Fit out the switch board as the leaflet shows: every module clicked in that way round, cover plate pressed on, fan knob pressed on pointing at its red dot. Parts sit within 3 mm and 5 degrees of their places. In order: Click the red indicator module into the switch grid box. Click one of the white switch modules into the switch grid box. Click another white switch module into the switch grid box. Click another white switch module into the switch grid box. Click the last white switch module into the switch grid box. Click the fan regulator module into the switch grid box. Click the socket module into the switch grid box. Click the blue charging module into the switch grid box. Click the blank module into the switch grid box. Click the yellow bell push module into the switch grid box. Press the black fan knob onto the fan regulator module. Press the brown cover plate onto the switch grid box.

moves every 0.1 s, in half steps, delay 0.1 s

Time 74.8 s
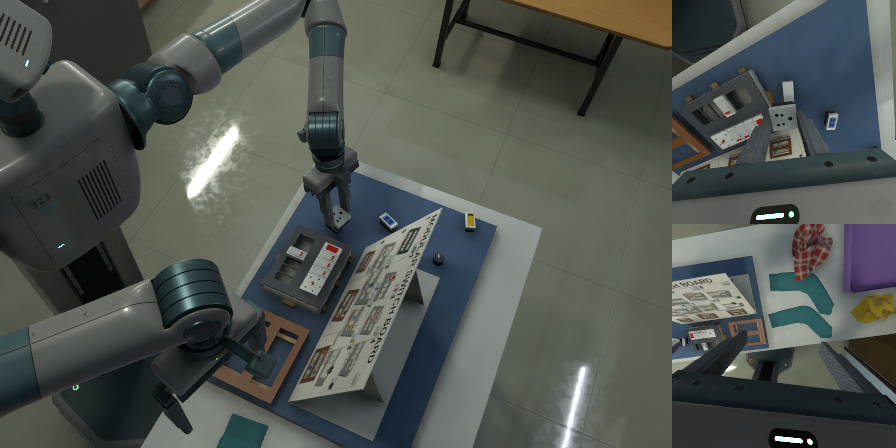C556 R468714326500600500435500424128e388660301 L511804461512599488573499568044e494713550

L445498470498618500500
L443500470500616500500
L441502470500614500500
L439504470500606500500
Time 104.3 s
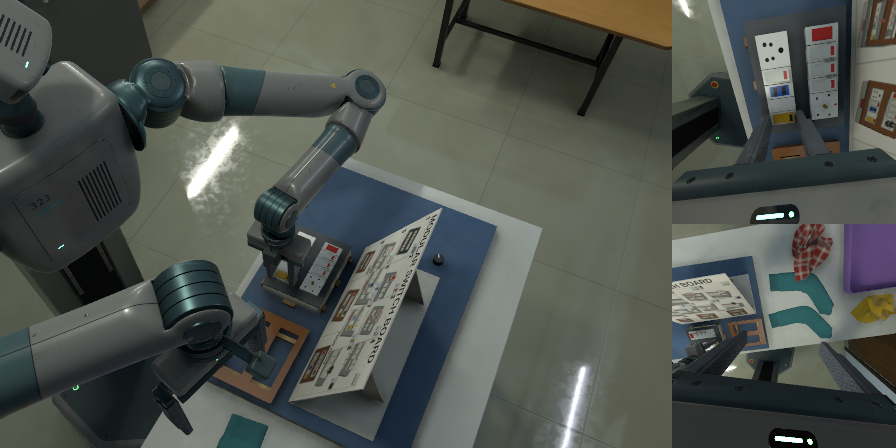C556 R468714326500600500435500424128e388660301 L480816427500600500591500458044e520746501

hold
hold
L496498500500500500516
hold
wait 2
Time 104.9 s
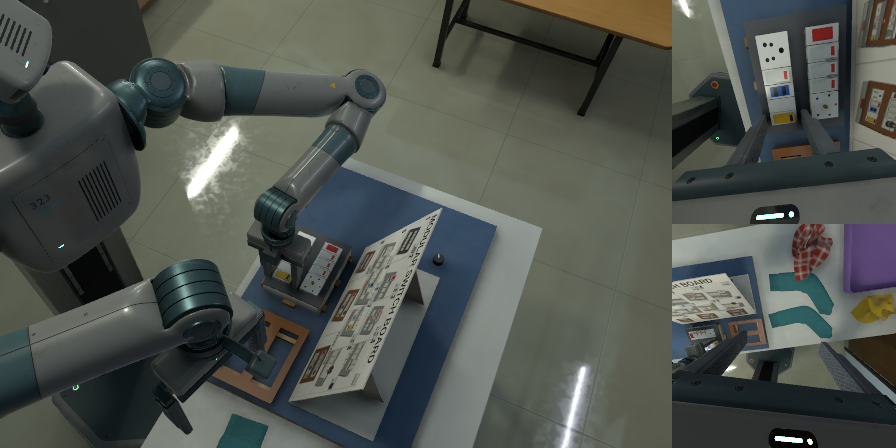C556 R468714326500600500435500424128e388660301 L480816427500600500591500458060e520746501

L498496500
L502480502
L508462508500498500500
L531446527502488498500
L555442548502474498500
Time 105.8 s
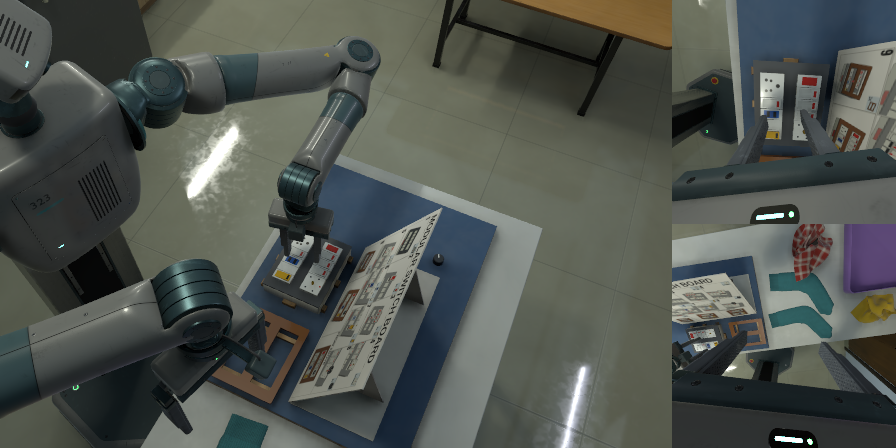C556 R468714326500600500435500424128e388660301 L494807438501600502598500481043e517736516

L602496587508424500500
L600496587510422500500
L600496585510422500500
L602496581510422500500
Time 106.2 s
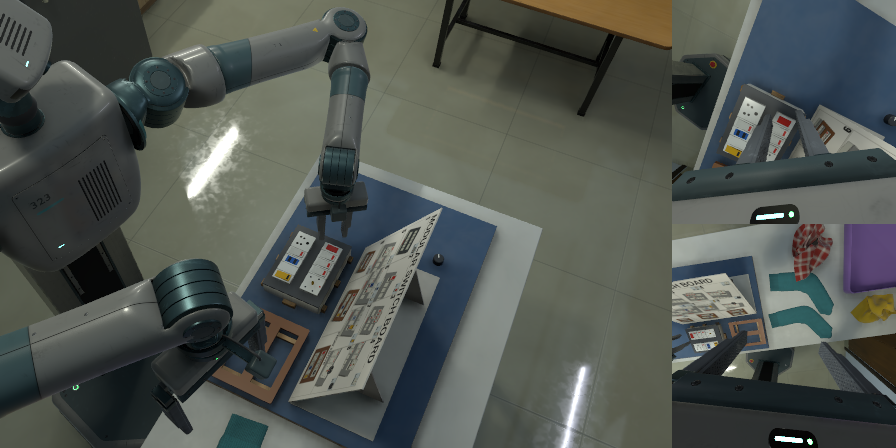C556 R468714326500600500435500424128e388660301 L511806452498600507597501523042e509729531

L606498573508422502500
L610498565508422502500
L617496553508424504500e504492496
L623496541506428504500
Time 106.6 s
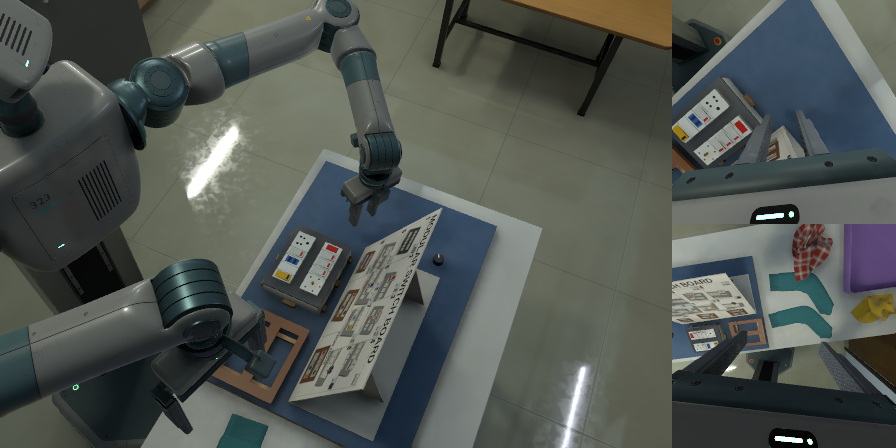C556 R468714326500600500435500424128e388660301 L528806464492599509578501562042e505725537

L631496526506432504500
L636498508506438502500
L644498484504454502500
L649498462502474500500
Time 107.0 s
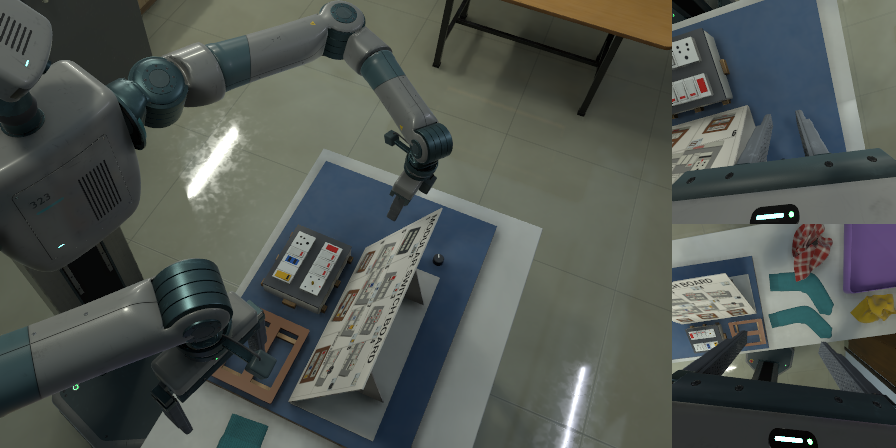C556 R468714326500600500435500424128e388660301 L550806469485599508549501587042e509726533

L650502438
L638508422e566530342
L595524407502500496500e554528351
L547536399e537526377
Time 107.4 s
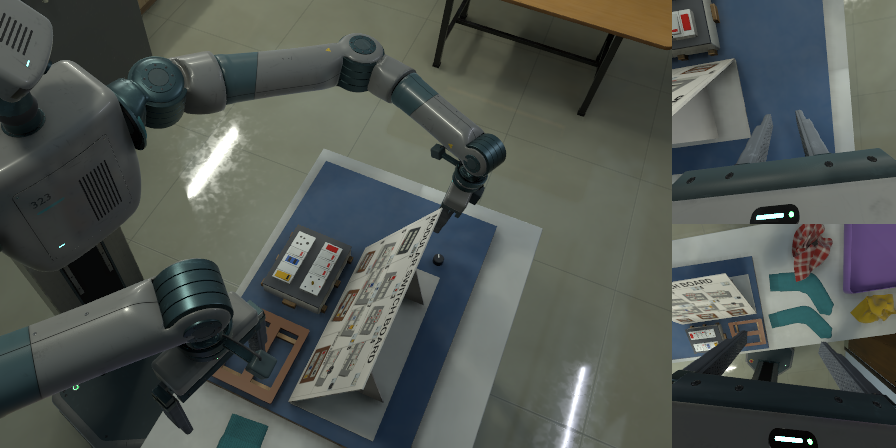C556 R468714326500600500435500424128e387660301 L574807460483598506541501591042e519731513

L506538410
L488532430
L485518458
hold
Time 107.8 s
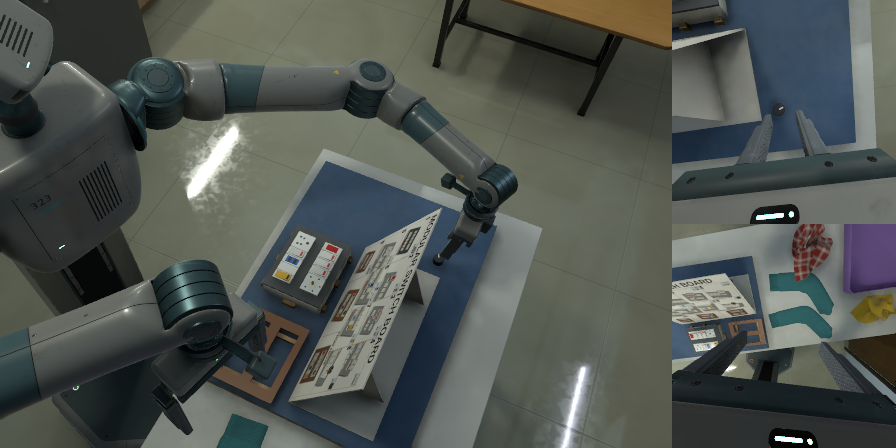C556 R468714326500600500435500424128e387660301 L576813446484598508541500591042e523735498

hold
hold
hold
hold
L492508502
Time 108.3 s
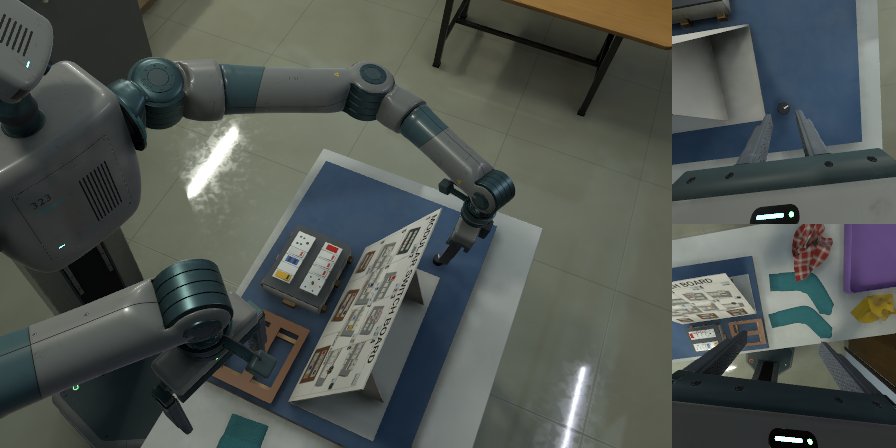C556 R468714326500600500435500424128e387660301 L576814444485599507542500591042e523736497

L486522506
L480538507
L478548509500500500493
L484546506
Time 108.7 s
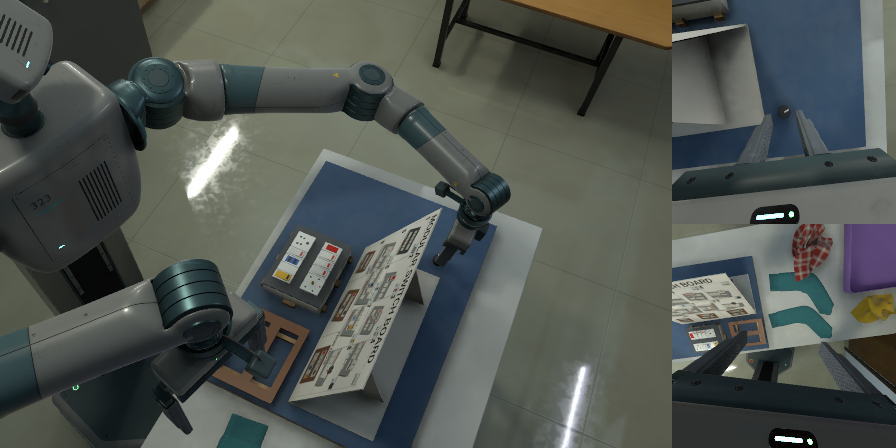C556 R468714326500600500435500424128e387660301 L574818445485599508542500591037e523737498

L488540504
L494524502
hold
hold
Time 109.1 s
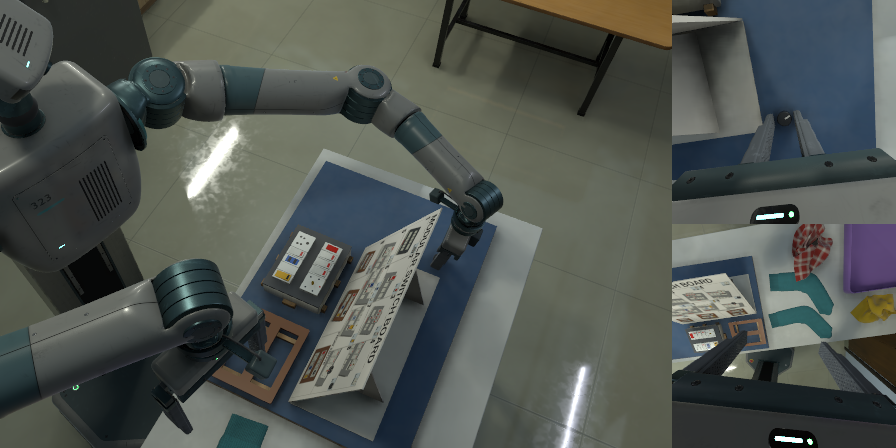C556 R468714326500600500435500424128e387660301 L573825446484598507542500591035e522740498

L498498500500500500478
hold
hold
hold
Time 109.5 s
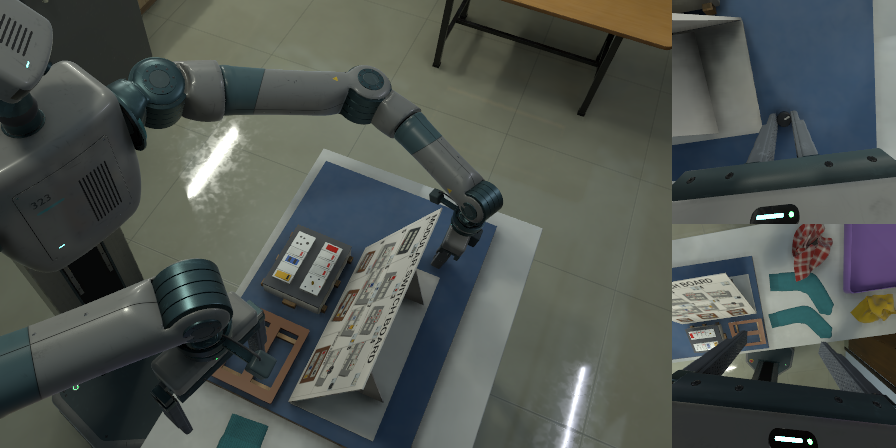C556 R468714326500600500435500424128e387660301 L573825446484598507542500591024e522740498

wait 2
L498478500
L500458498
L512424492
L528402485500504500500
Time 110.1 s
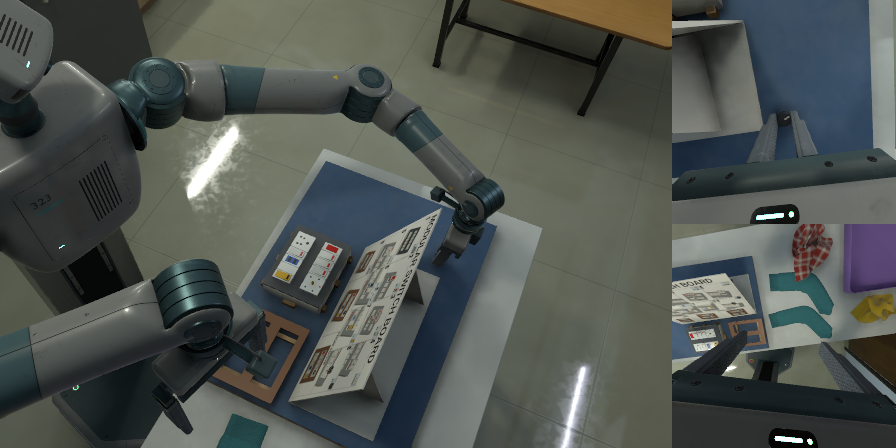C556 R468714326500600500435500424128e387660301 L573822446484598507542500591024e522739499

L549384477500514500500
L561380472500526500500
L553368475500536500500
L536358483502542500500
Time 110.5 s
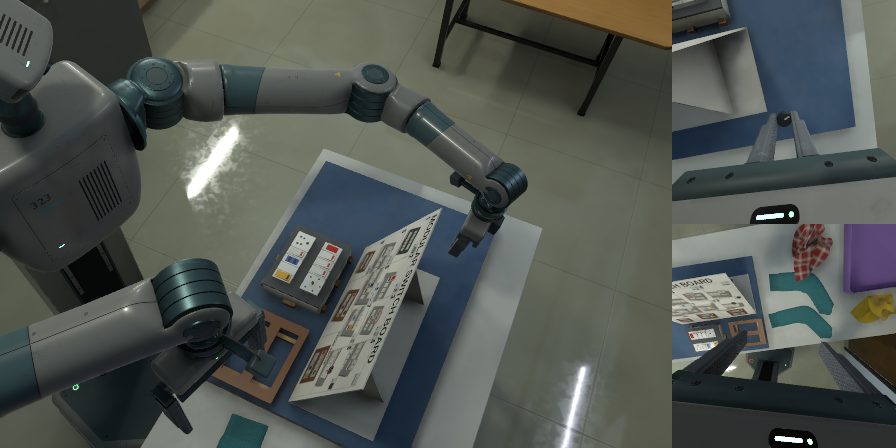C556 R468714326500600500435500424128e387660301 L581804442485598508549501587024e525733493

L518350492502548498500
L506348498500552498500
L494348502500554500500
L484350504500556500500e500416498
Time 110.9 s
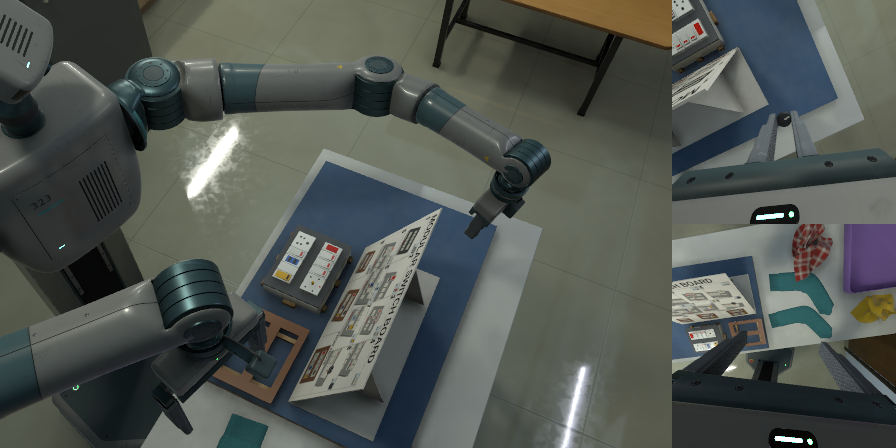C556 R468714326500600500435500424128e387660301 L585780441488599512571500571024e527722487

L466358505502556500500e494404518
L444370506502558500500e487400538
L414394508502560500500e480408557
L390426511500560502500e476428571
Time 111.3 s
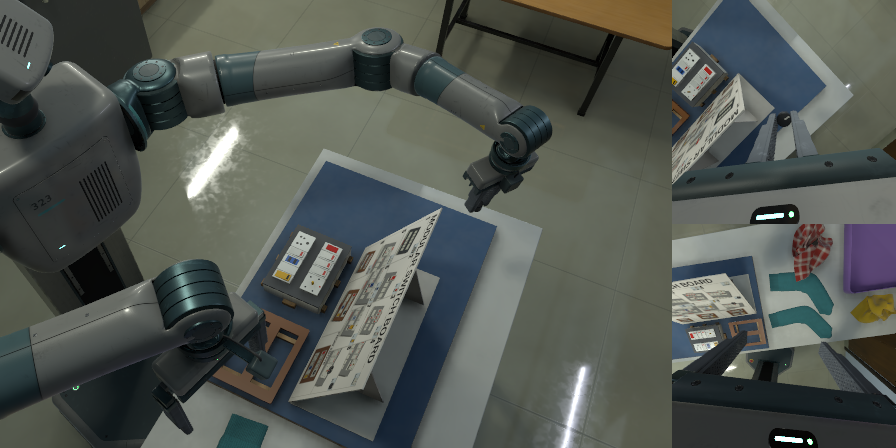C556 R468714326500600500435500424128e387660301 L580758441494599516590499544024e526708491

L370464508500560504500e474456577
L362496504500560504500
L360526494500560504500
L364544486500562504500
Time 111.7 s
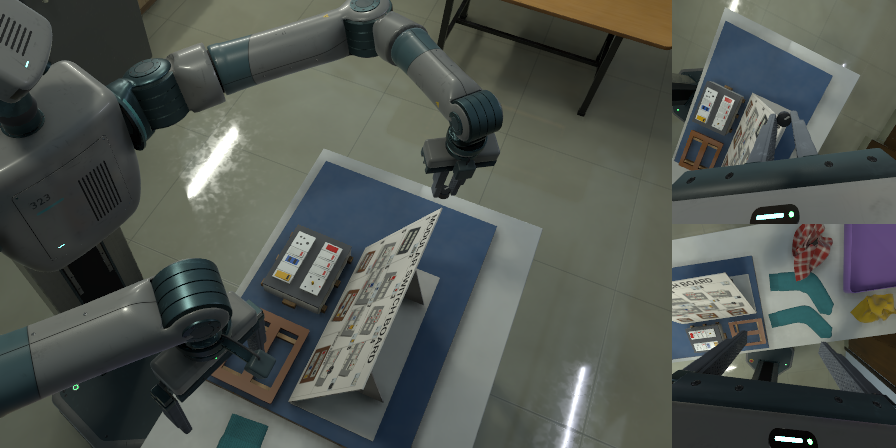C556 R468714326500600500435500424128e387660301 L560752442500599517599498512024e522699504

L371558478500562504500
L375570475500560504500
L379578469500560502500
L383586465500558502500
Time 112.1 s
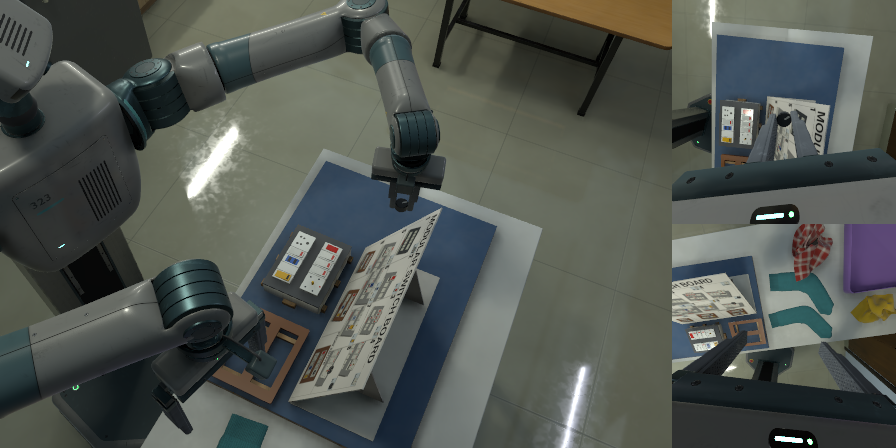C556 R468714326500600500435500424128e388660301 L540761439505598517597499477024e520702510

L387590463500556502500
L389596461500554504500e515528466
L389598459500552502500e517526454
L391600457498550502500
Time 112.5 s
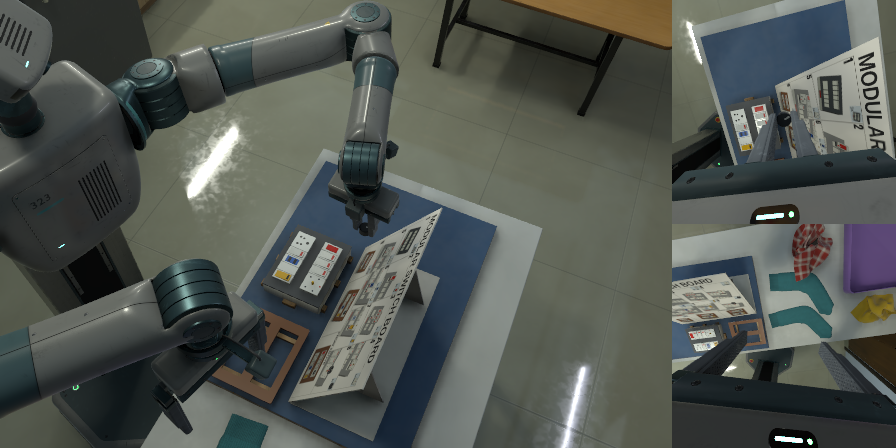C556 R468714326500600500435500424128e388660301 L523776433510598516585500448024e521707508

L391602459498548502500
L397604461498544502500
L407606465500532502500
L423606472500522502500e514570430
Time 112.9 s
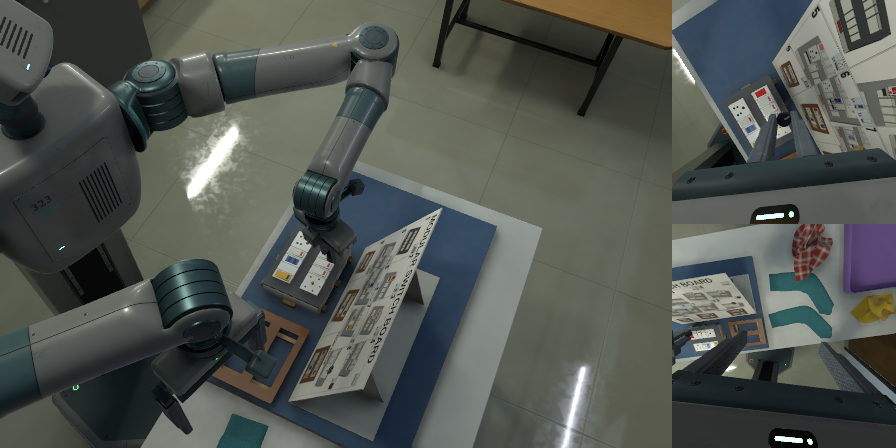C556 R468714326500600500435500424128e388661302 L506793426513598512569500427024e525712499

L445588478
L464568489
L482540496
hold
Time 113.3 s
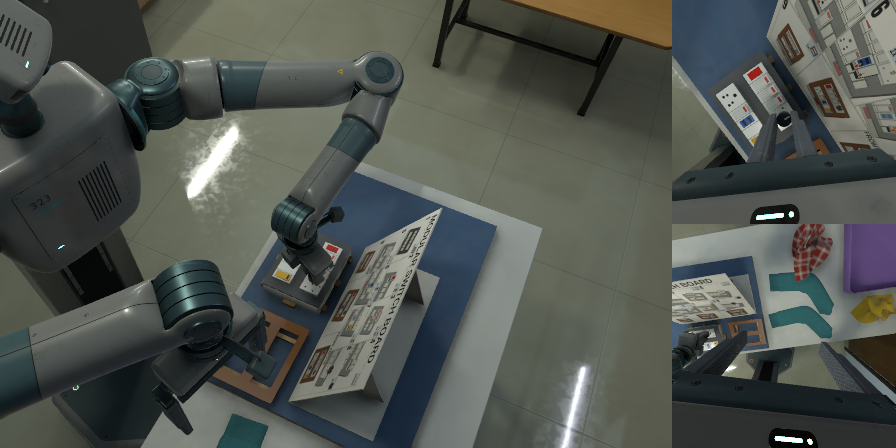C556 R468714326500600500435500424128e388660301 L498808423513598512564501423024e527722489

hold
hold
hold
L498504500
L498508500
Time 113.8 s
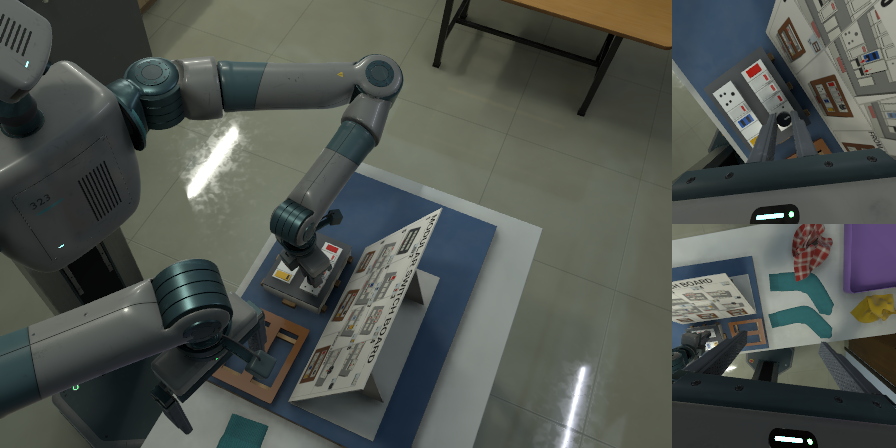C556 R468714326500600500435500424128e388660301 L498809423513598511564500423024e526724489

L498512500
L498514500
L498516500
L498516500
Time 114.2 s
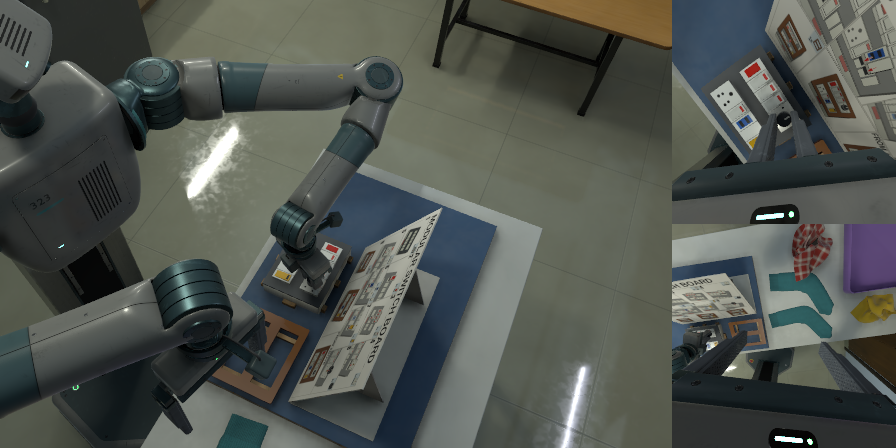C556 R468714326500600500435500424128e388660301 L498811423513598511564500423024e526725489

L496520500
L496522500
hold
L498518500498500500500
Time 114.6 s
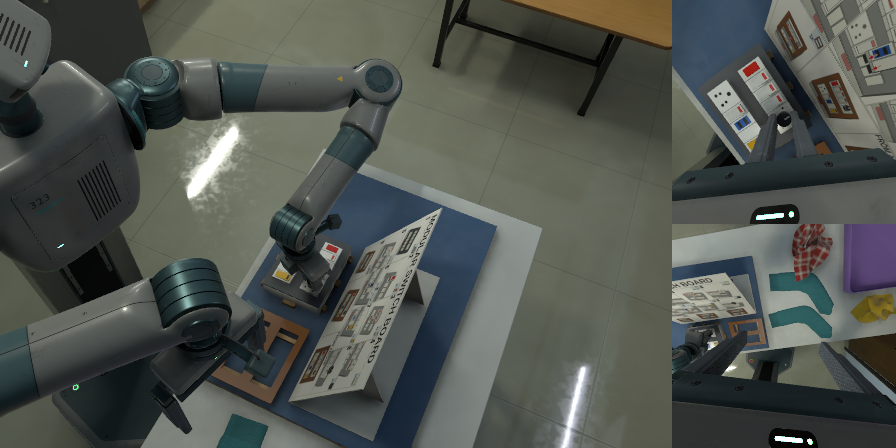C556 R468714326500600500435500424128e388660301 L498813423514598511564500423024e526726488

L498510500
L498502502
L498500502
hold
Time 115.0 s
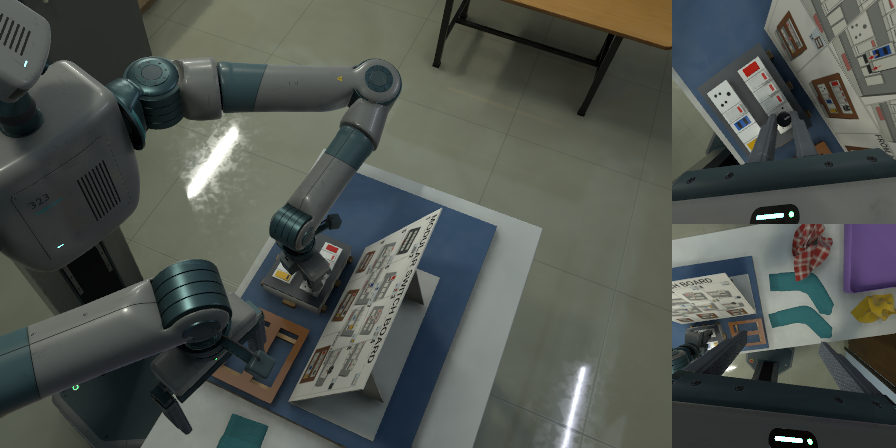C556 R468714326500600500435500424128e388660301 L498813423514598511564500423024e526727488

hold
hold
L496500500
hold
L496500500500500500518
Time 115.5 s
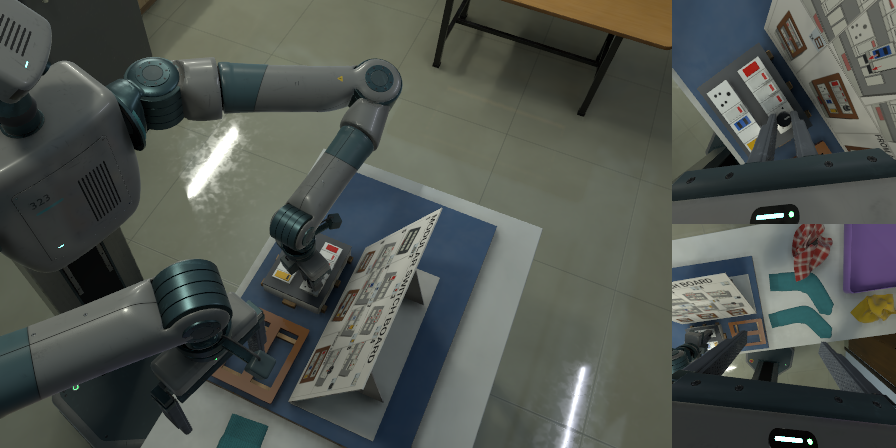C556 R468714326500600500435500424128e388660301 L498813423514598511564500423024e526727489

hold
L498498500
hold
L496488496
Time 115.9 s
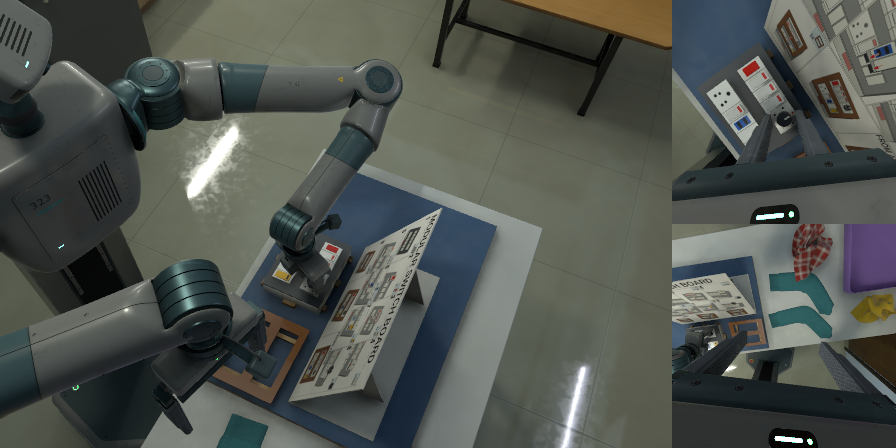C556 R468714326500600500435500424128e388660301 L497813423514598511564500423042e526727488

L490474490500498500500
L475464467498492502500
L454462439496484506500e508486426
L432468408492474508497
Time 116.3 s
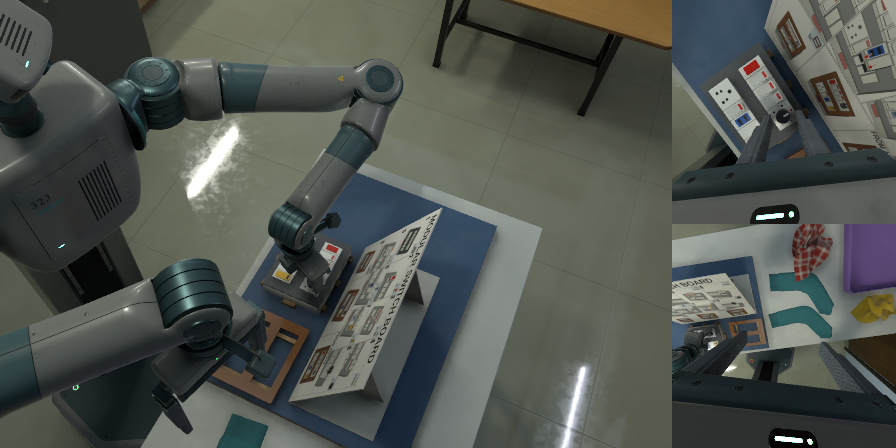C556 R468714326500600500435500424128e388660301 L497810421513599511565500424042e527726487

L417478388490464510500
L407490377488458512500
L405498373486456512500e490526370
L409510375486458510500
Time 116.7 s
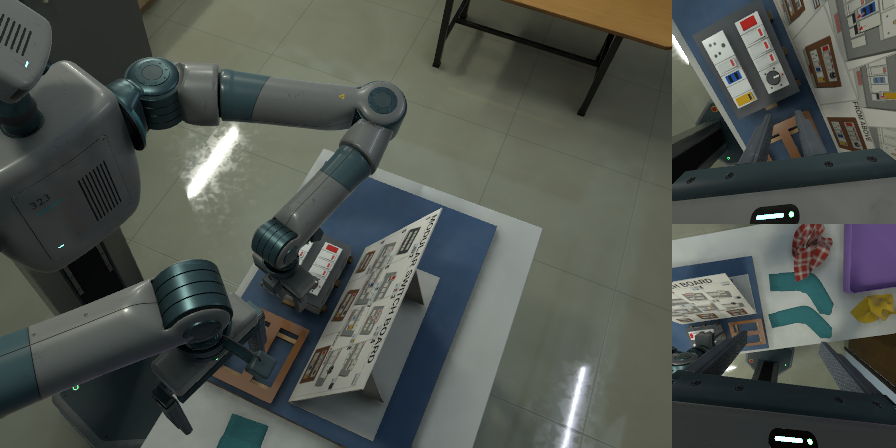C556 R468714326500600500435500424128e388660301 L485807405507599508577500436039e528726469

L415524386486462508500
L431536406490472506500
L452544437492482504500
L473538465
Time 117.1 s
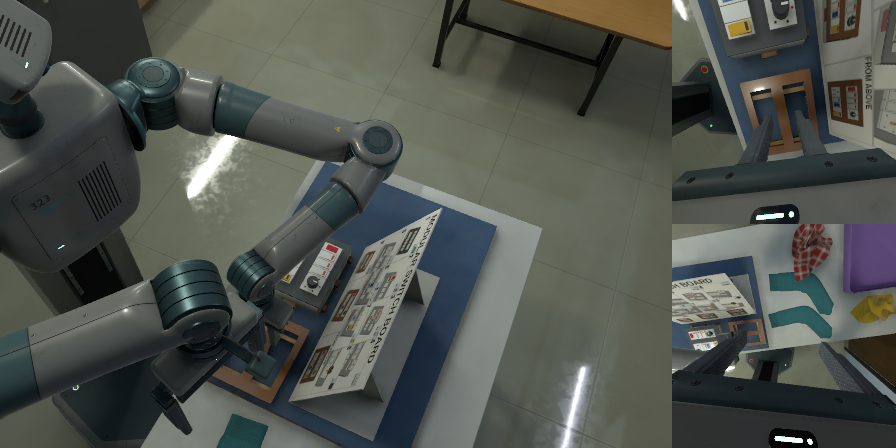C556 R468714326500600500435500424128e388660301 L472810386501600502589500454039e525732449

L488524488
hold
L498502500
hold
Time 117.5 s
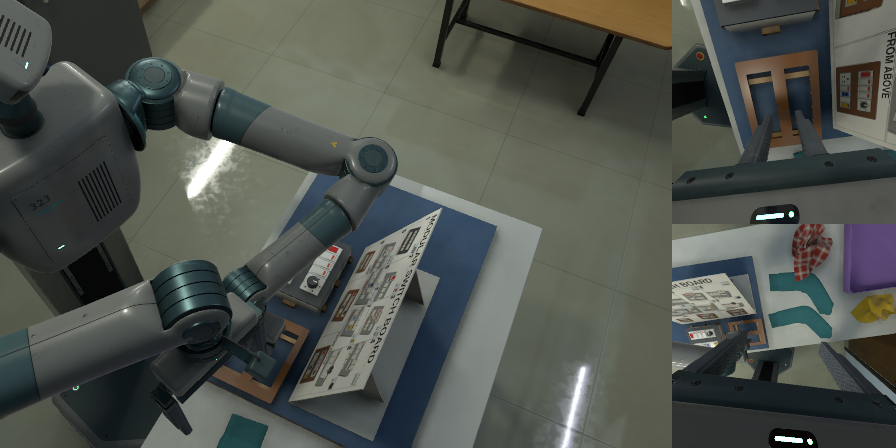C556 R468714326500600500435500424128e388660301 L469815381500600500591500458039e523737445

hold
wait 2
L500500502
hold
hold
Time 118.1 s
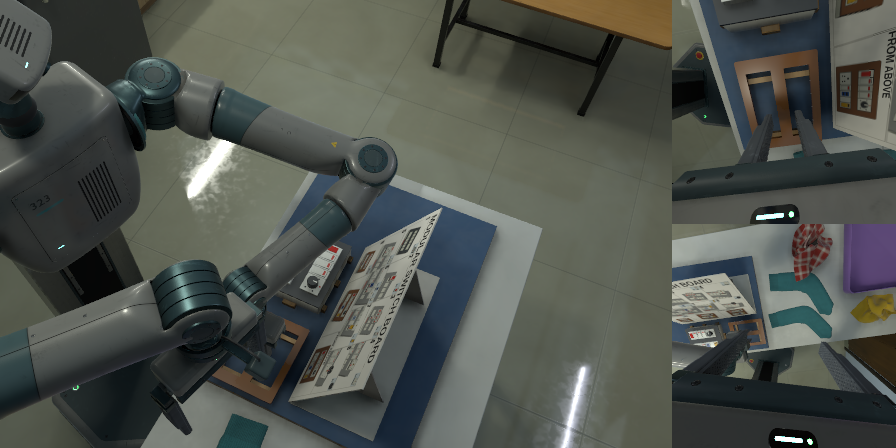C556 R468714326500600500435500424128e388660301 L469815381500600500591500458039e523737445

hold
L498508502
L498518504
L498532504
L498538504500500500493
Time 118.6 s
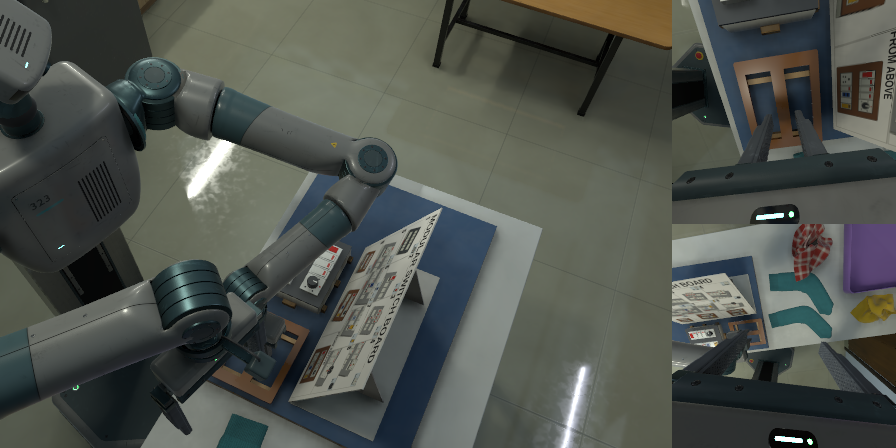C556 R468714326500600500435500424128e388660301 L469816382500600500591500458039e523738446

L498538502
L500530502
L498520502
hold
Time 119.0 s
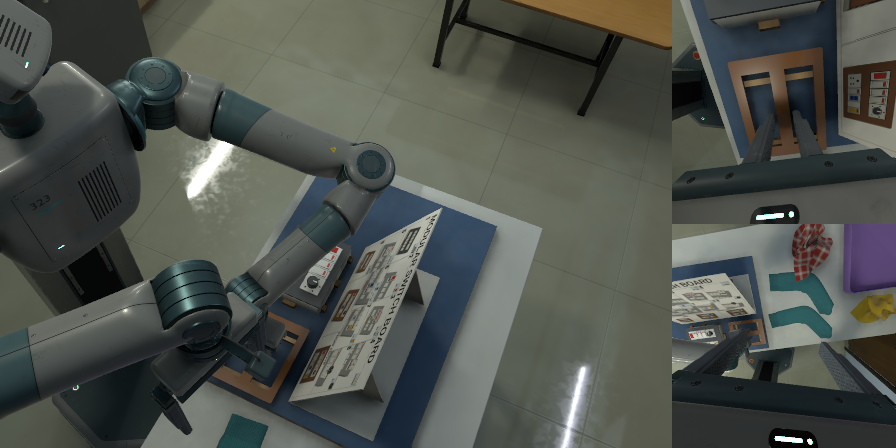C556 R468714326500600500435500424128e388660301 L469822382500600500591500458032e522742446

hold
L498498500500500500478
hold
hold
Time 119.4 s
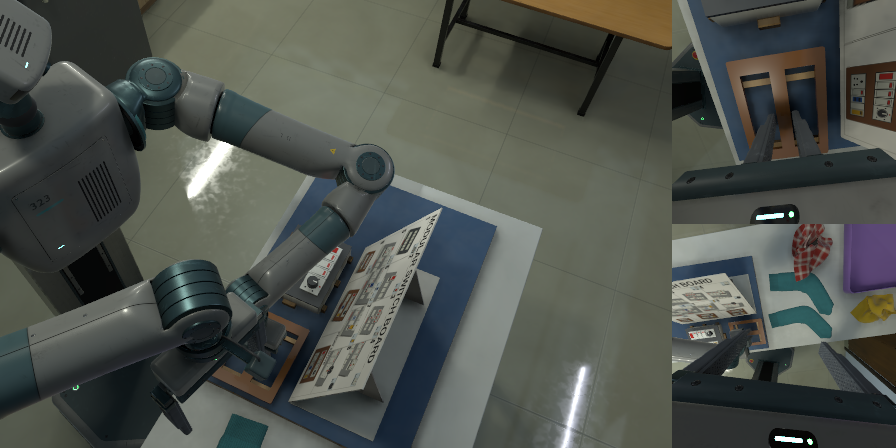C556 R468714326500600500435500424128e388660301 L469824382500600500591500458023e522742446

hold
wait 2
L500480502
L502460506
L509432522e517450522
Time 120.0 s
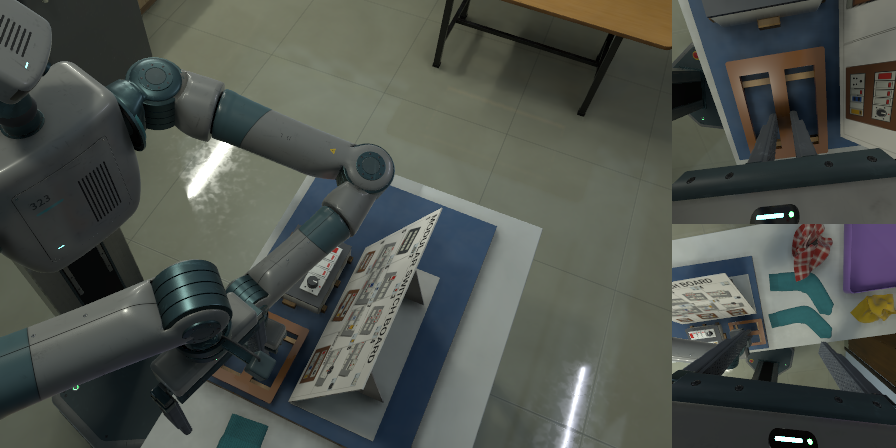C556 R468714326500600500435500424128e388660301 L469822382500600500591500458023e522742446

L517414544
L534414579
L549428609
L560454634
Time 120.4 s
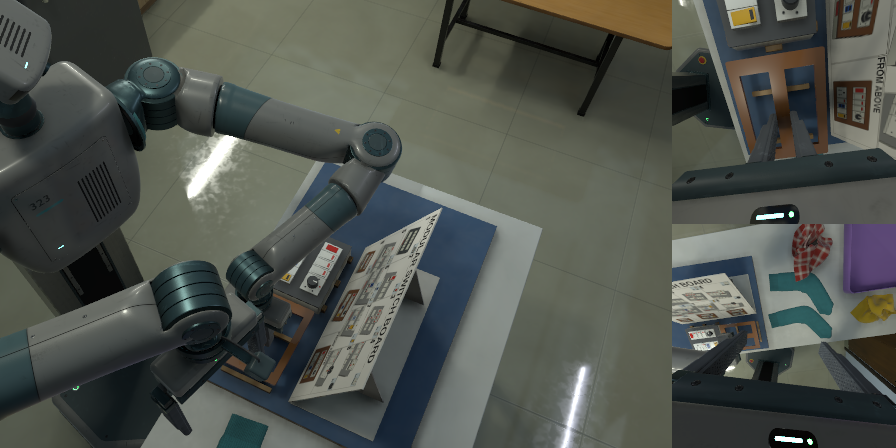C556 R468714325500600500435500424128e388660301 L472810390500600500591499458023e525734452

L564474644
L566490648e495476688
L566498646e481478692
L560504636e471476681
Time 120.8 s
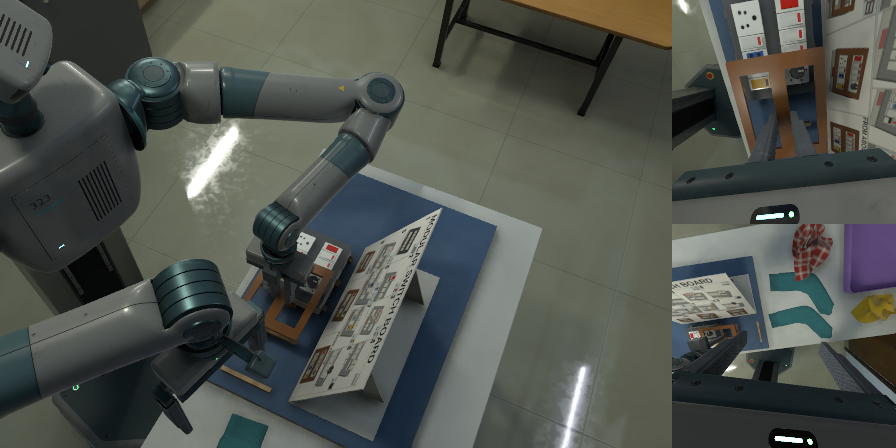C556 R468714326500600500435500424128e388660301 L483806412500600499591500458023e527728481

L553510623
L539516593
L528520565
L515516534
